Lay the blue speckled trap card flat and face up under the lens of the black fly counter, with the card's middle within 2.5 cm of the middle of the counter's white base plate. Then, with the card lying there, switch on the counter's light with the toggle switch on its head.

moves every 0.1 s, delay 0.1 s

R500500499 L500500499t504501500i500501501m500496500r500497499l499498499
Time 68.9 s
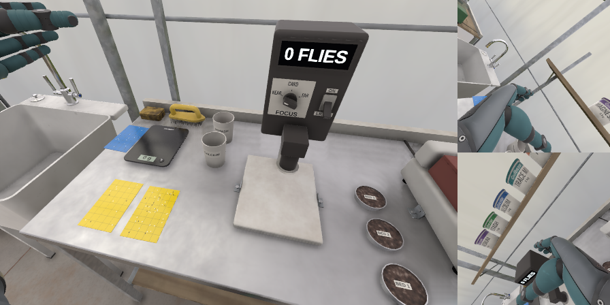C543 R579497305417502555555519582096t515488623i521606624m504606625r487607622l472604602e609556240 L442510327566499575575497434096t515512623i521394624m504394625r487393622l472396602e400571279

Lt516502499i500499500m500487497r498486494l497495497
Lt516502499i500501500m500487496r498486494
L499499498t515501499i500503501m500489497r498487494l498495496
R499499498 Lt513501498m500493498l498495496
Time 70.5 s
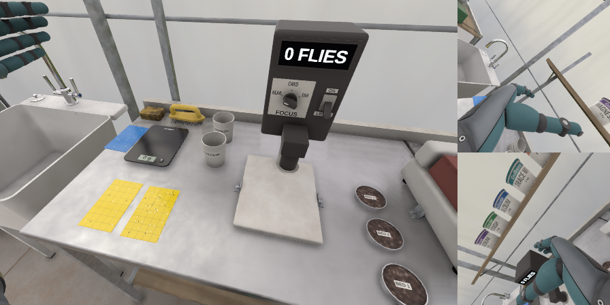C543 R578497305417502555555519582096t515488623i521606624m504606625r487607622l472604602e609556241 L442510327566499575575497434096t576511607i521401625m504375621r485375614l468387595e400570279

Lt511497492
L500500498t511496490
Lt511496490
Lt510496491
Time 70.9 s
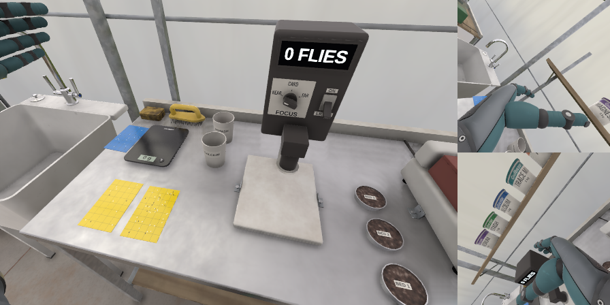C543 R579497305417502555555519582096t515488623i521606624m504606625r487607622l472604602e609556241 L442510327566499575575497434096t591507596i521401625m504375621r485375614l468386595e400570279

L499500500500500501500t507497493
L496502506499501505500t509496490
L492506513498501510500t509495488
L489511519497501515500t509495488
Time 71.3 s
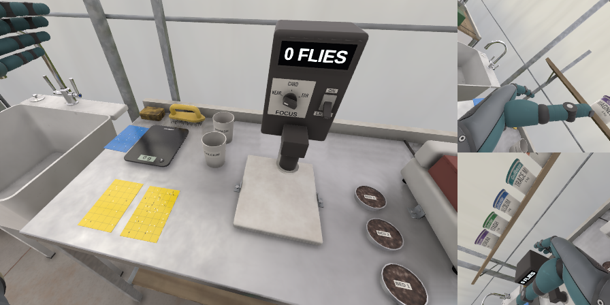C543 R579497305417502555555519582096t515488623i521606624m504606625r487607622l472604602e609556241 L441511328567501575575499433096t603502585i521401625m504375621r485375614l468387595e400571279

L487514523497502518500t508495488
L484517526497502518500t506495489
L483521528496502518500t506494488
L482525529496502518500t506494487
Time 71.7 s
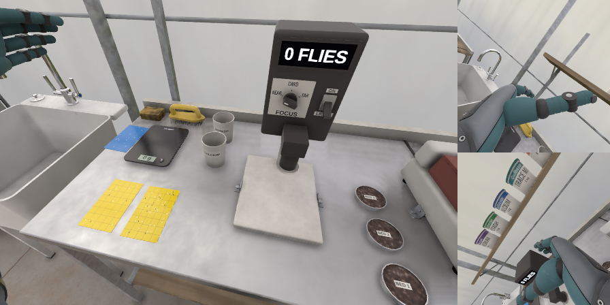C543 R579497305417502555555519582096t515488623i521606624m504606625r487607622l472604602e609556241 L435519340565524572570516430091t614494568i521401625m504375621r485375614l468386595e400574277

L480528529497502518500t505495489
L479532529497501518500t504494489
L480535529497501518500t504493487
L480538529497502517500
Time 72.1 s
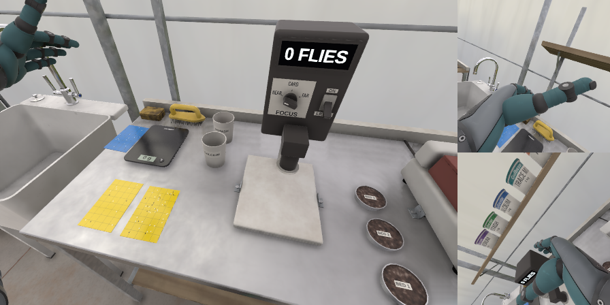C543 R578497305417502555555519582096t515488623i521606624m504606625r487607622l472604602e609556240 L426533354558545568561530427084t621487553i521401625m504375621r485375614l468386595e400578274

L480539527497501515500
L482541525497501515500
L483541524498501514500t500499499
L483543523498501513500
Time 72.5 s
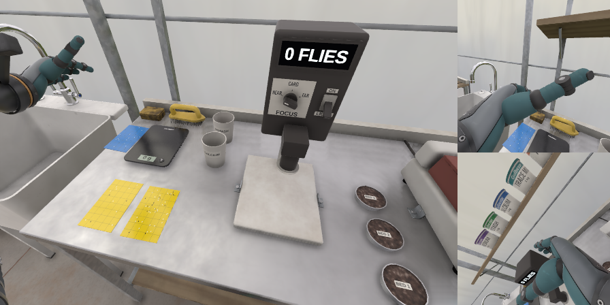C543 R578497305417502555555519582096t515488623i521606624m504606625r487607622l472604602e609556240 L418552366547561564550540424080t623483545i521401625m504375621r485375614l468386595e401582272

L484544521498501513500
L485545519498501513500
L486546518498501512500
L487548517498501511500
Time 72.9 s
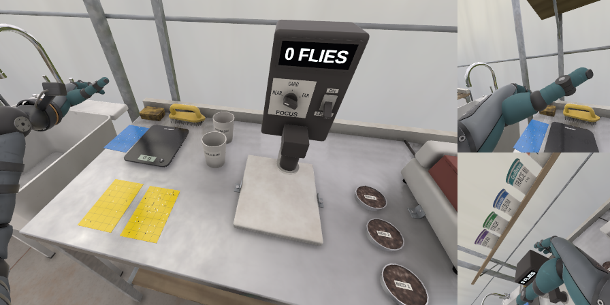C543 R578497305417502555555519582096t515488623i521606624m504606625r487607622l472604602e609556240 L410572376536571561540547421079t623482544i521401625m504375621r485375614l468386595e402585271

L488548516498501511500
L490548515498501510500
L491549513498500510500
L491550512498500510500
